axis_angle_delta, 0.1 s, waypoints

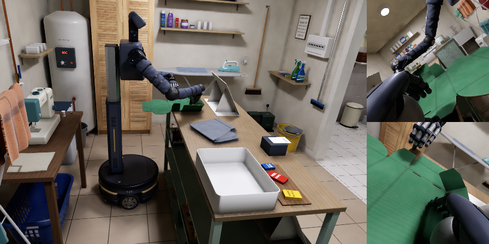R 521 -40 14, -11 5 -99, 7 100 4, 96, tips 16 -15 122, 21 104 125, 4 114 124, -12 107 121, -28 104 102. L 385 178 63, -1 -57 -82, 1 82 -57, 45, tips 15 -17 124, 21 -77 126, 4 -76 126, -12 -77 122, -28 -79 109. Base. Camera 2 -2078 769, 20 90 -40, 98 -19 7

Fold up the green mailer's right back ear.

right position: -0.3 -0.6 -2.3; rotation: -0.29 0.93 0.23 1.7; gripper: 9.3; thumb: -0.4 2.0 0.5; index: 0.0 0.2 0.0; middle: 0.0 -2.7 0.4; ring: 0.0 -0.1 0.0; little: 0.0 0.0 0.0
left position: 0.3 0.3 -3.3; rotation: -0.82 -0.57 0.04 0.1; gripper: 4.5; thumb: 0.0 -0.1 0.1; index: 0.0 0.0 0.0; middle: 0.0 0.0 0.0; ring: 0.0 0.0 0.0; little: 0.0 0.0 0.0
base: 0.0 0.0 0.0
